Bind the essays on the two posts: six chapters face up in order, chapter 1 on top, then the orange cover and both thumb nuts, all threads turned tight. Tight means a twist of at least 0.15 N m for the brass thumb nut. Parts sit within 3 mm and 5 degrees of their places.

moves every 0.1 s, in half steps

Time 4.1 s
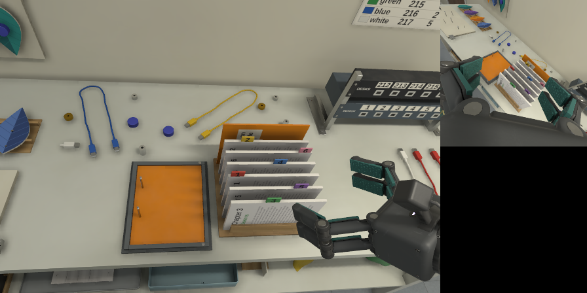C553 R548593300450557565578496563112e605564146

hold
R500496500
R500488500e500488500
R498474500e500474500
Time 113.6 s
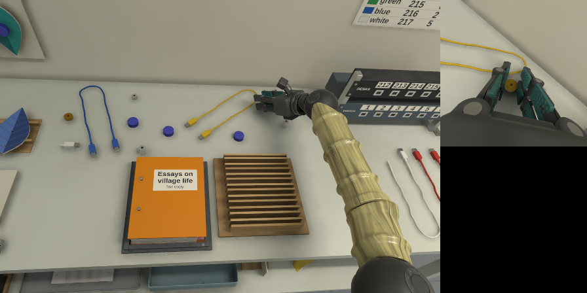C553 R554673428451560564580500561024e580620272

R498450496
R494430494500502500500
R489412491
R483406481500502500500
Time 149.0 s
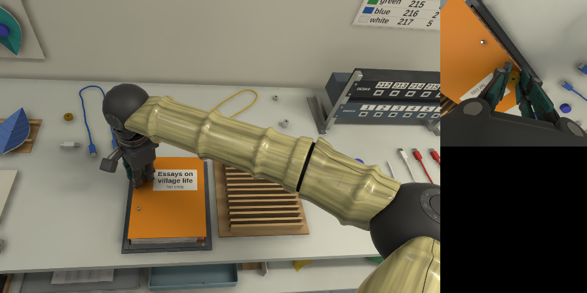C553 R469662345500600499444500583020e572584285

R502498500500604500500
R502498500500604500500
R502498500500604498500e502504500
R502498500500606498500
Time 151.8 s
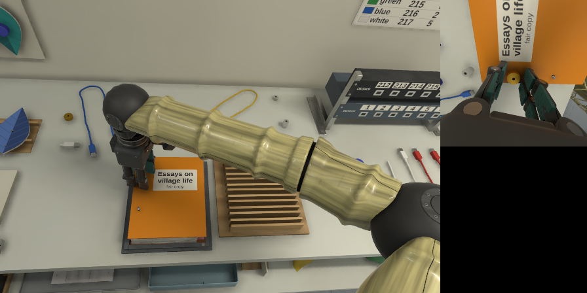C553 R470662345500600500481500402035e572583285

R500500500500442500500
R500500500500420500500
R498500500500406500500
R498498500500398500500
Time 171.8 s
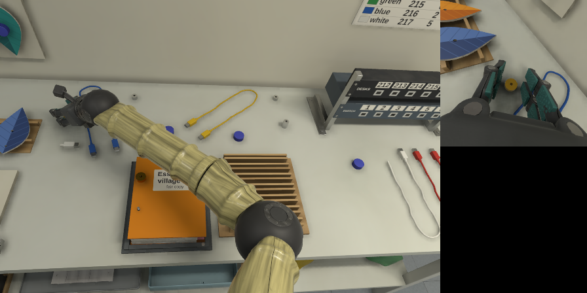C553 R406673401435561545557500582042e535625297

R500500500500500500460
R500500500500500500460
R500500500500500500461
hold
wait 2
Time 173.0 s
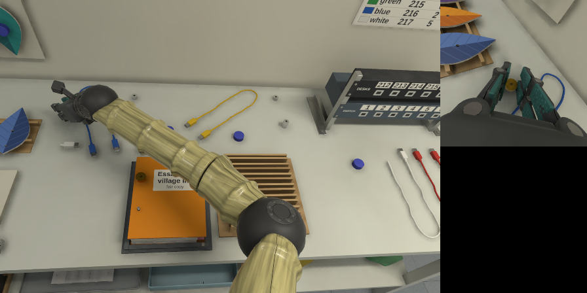C553 R406670401435561545557500582022e536622298

R509414489
R517410481
R534426462500498500500
R550452441500496500500
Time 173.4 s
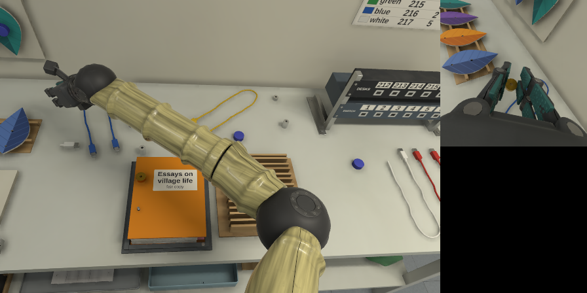C553 R409652397435561545557500582022e544612297

R564474428e588496461
R567492424500496502500
R569502422
R569504422498496500500
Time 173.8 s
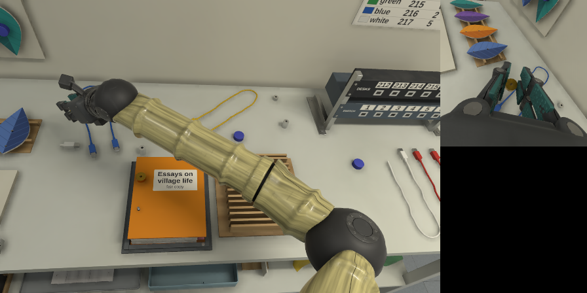C553 R425648380434561544555500583022e563612287

R569502422e583502443
R569500422498496500500e580504439
R569502422e578502435
R569502420500496500500e578498431
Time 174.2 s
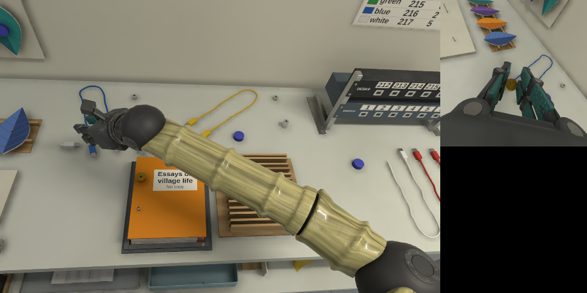C553 R440648363433561543554500584022e581612274

R569502420500496500500e572498429
R569502422498496500500e572496425
R569502422498496500500e565494424
R569502422e565494418
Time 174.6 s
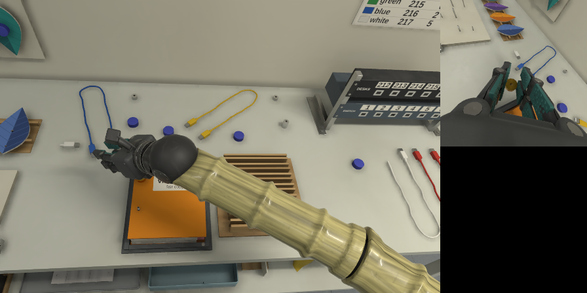C553 R453648348432561541552500585022e596611258

R567504424500496500500e561494416
R566508426e557494414
R556512434e547494423
R547518445498498500500e538500432
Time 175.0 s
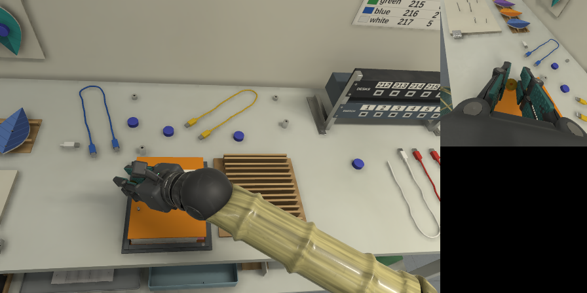C553 R469648330432561541551500586022e608610240

R541524453e530506438
R537524458e526504442
R528520468500498500500e517504457
R519514479e510504471
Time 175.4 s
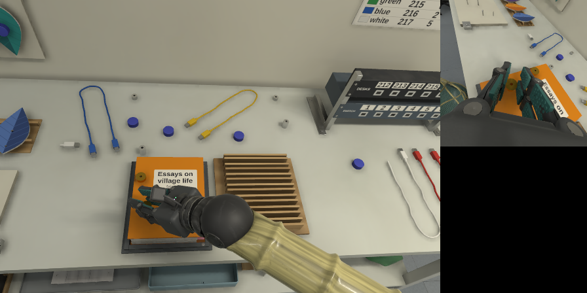C553 R476652322431561540550500586022e614611228

R507508492
hold
R500500500
hold
R498500500
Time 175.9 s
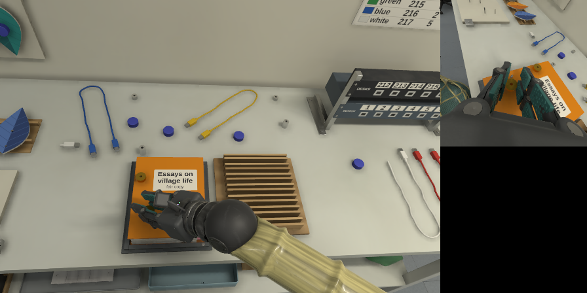C553 R478654320431561539550500587022e614611226

R490502507
R481506511
R471508518
R467508520
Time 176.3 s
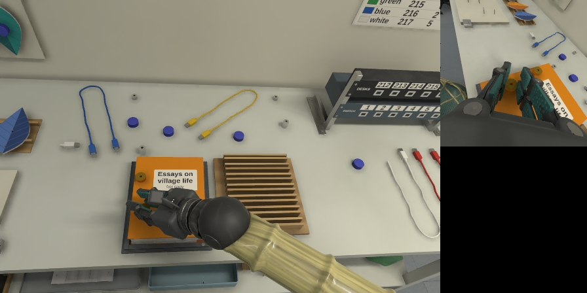C553 R474655322431561539550500587022e612613231

R477510515
R488510507
R494506500500500500500
R498502500
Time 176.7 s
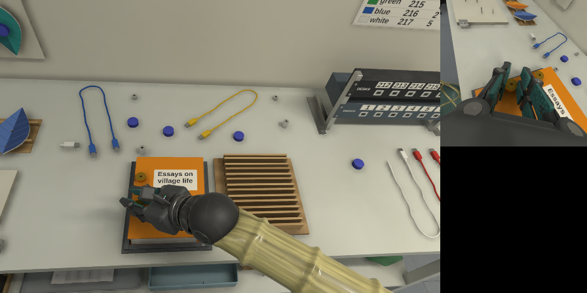C553 R471657324431561539550500587022e610614234

hold
hold
R498500500
hold
R498502500
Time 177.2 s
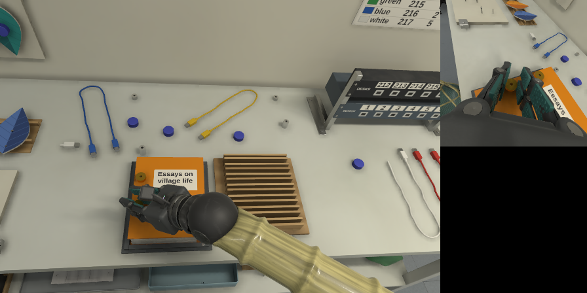C553 R470657325431561539550500587022e610614235

R498506500e498510498
R498508500e498512498
R500508500
R500508500
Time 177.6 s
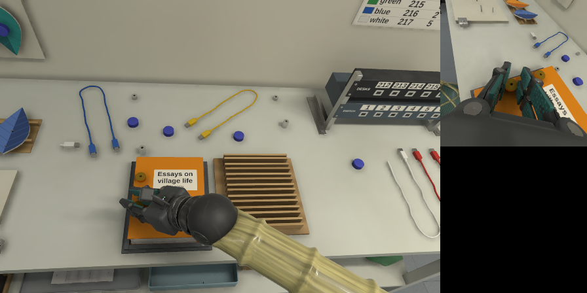C553 R470659325431561539550500587022e610616234

R500506500
hold
hold
R500506500500500500518
hold
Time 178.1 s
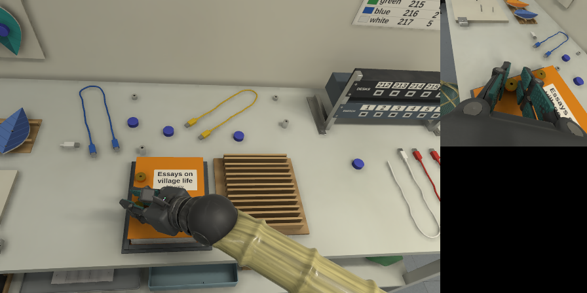C553 R470659325431561539550500587031e610616234

hold
R498500500
R498500500498500496500
R498500500493500488500
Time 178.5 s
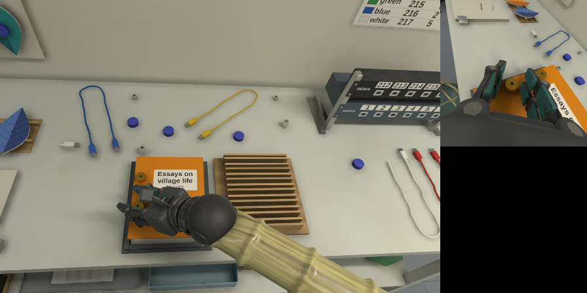C553 R470660325432563538550500587041e609616235

R500500500489500481500
R500502500486500475500
R498502500484500471500e478446559
R500502500482500469500
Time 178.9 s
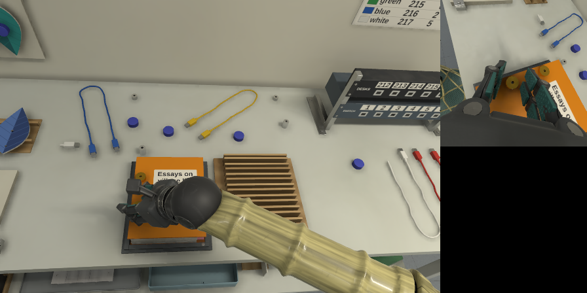C553 R470660325446578531550500587040e606606245

R500502500482500469500
R500502500484500471500
R498502500482500471500e462450560
R498502500482500471500
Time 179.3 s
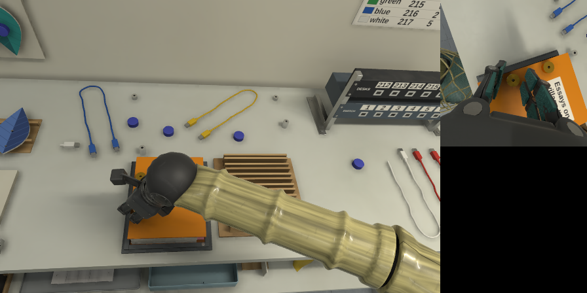C553 R471661324462590521550500587041e599594258

R498502502484500469500
R500504500484500469500
R500504500482500469500
R500504500482500471500
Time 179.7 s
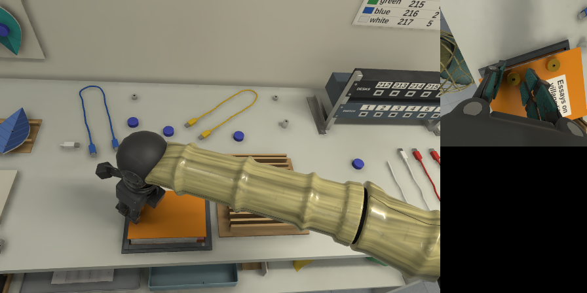C553 R471662325486599508550500587041e589583270

R500504500484500473500
R498504500489500477500
R498500500491500485500
hold
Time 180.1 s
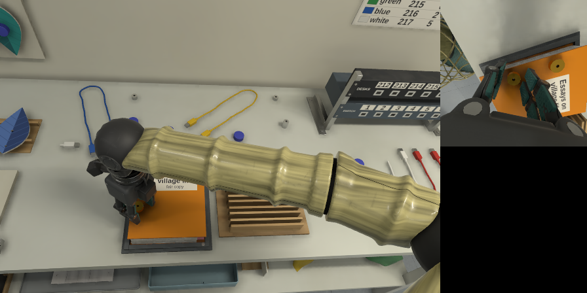C553 R471662325500600500550500587041e579576279

hold
hold
R502498500500500500494
R502496500500496500500
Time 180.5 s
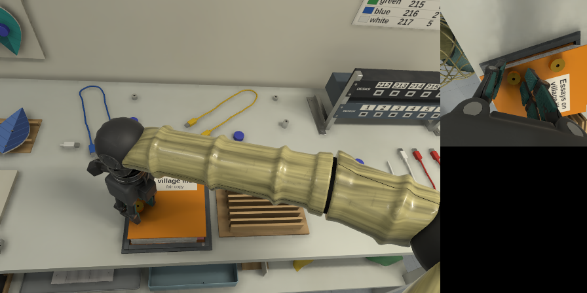C553 R471662325500600499549501587037e579576279

R502498500500474500500e504504498
R500498500500448500500
R500500500500422500500
R500500500500406500500e498498500
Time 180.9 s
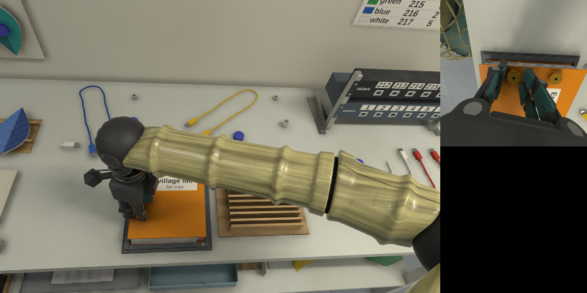C553 R471662325500600499507501600035e579576279

R500500500502398500500
R500500500502396500500e500500500
R500498500500396500500
R498500498500398500500e500502500
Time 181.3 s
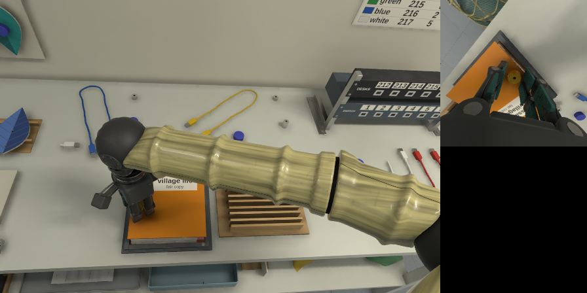C553 R471662325500600500436500576035e579575279

R498500500500414500500
R500500500500434500500
R500500500500462498500
hold
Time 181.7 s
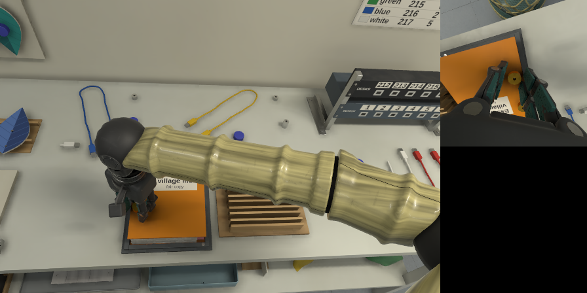C553 R471662324500600500410500544035e579575279

R500500500500498500500
R500500500500500500466
hold
hold
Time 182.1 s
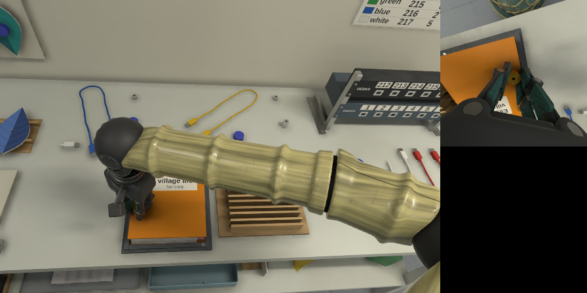C553 R471662325500600500410500544021e579575279

hold
R502500500500504500500
R502500500500526500500
R502500500500552500500e504508498
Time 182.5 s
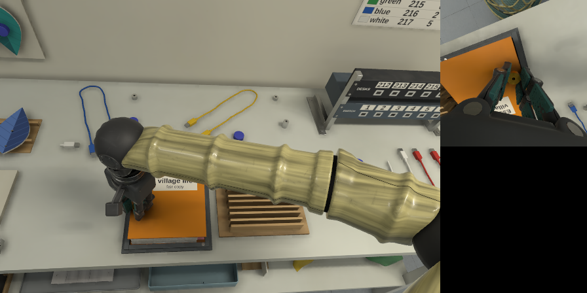C553 R471662325500600500417500555021e579575279

R502498500500578500500
R502498500500596500500
R502498500500602500500
R502498500500604500500e504506498
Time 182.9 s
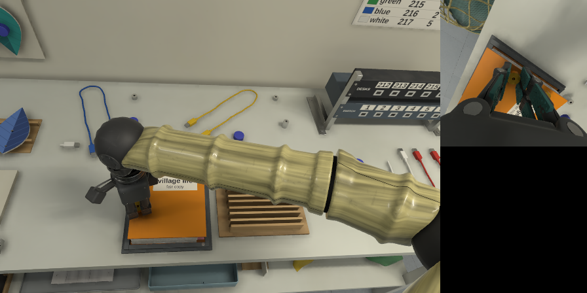C553 R471662325500600500471500596021e579575279

R502498500500604500500
R502498500500604500500
R502498500500604500500e502500498
R502498500500604500500
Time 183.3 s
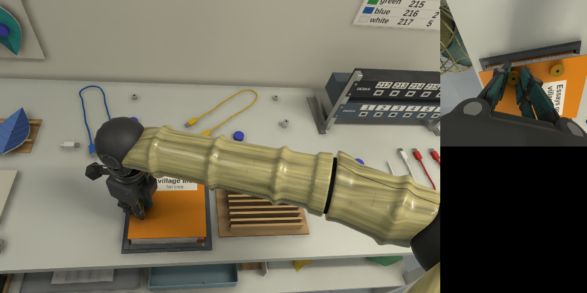C553 R471662325500600500546500589021e579576279

R502498500500604500500e504506498
R502498500500604500500
R502498500500604500500
R502498500500604500500e504504498
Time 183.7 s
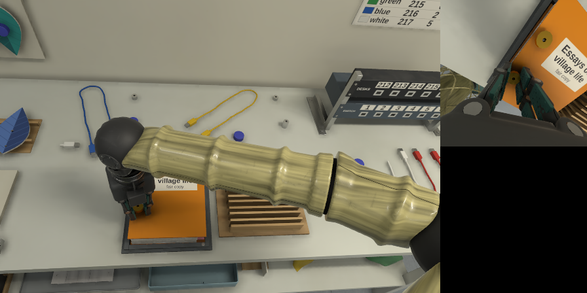C553 R471662325500600500595500531021e579577279

R502498500500604500500
R502498500500604500500
R502498500500604500500e502506498
R502498500500604500500
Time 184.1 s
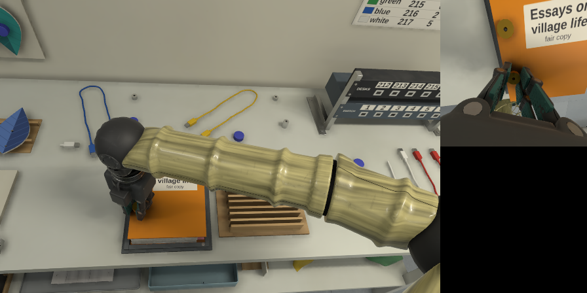C553 R471662325500600500590500456021e580578279

R502498500500604500500e504506498
R502498500500604500500
R502498500500604500500
R502498500500600500500e502504498
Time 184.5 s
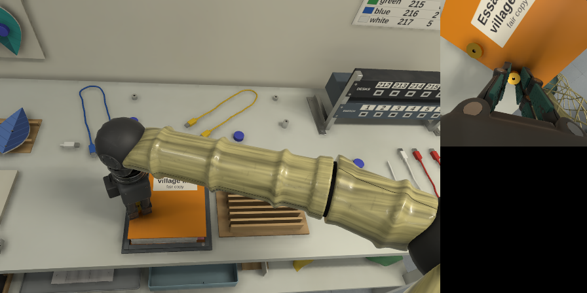C553 R471662325500600500543500410021e580579279

R502498500500586500500
R502498500500568500500e504506498
R502498500500538500500
R502498500500514498500
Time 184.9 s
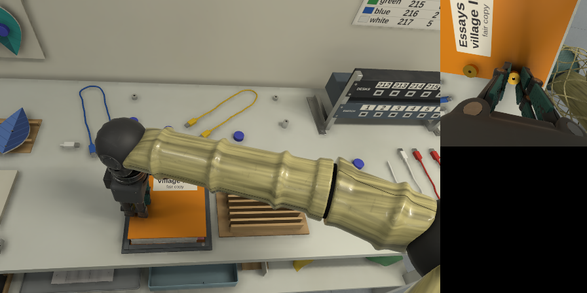C553 R471662325500600500494500400021e580580278

hold
hold
R502498500500500500514
hold
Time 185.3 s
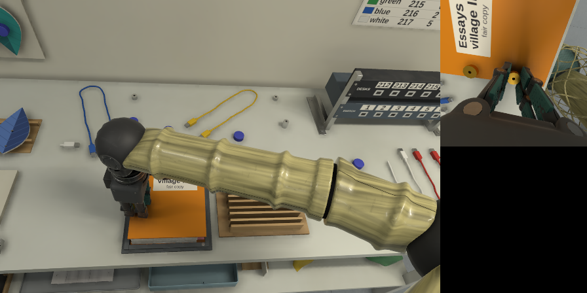C553 R471662325500600500494500400021e580580278

hold
hold
R498500498500494498500
R500500500500472500500
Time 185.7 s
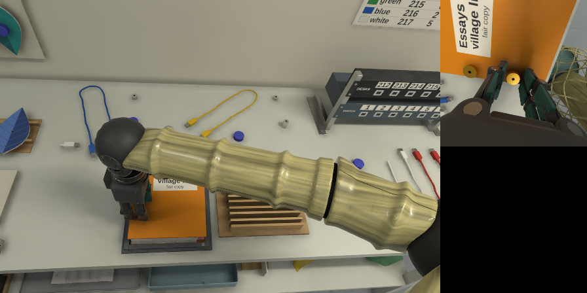C553 R471662325500600500495500400035e580580279

R500500500500446500500
R500500500500422500500e500498500
R498500500500404500500
R498500500500398500500e500498500
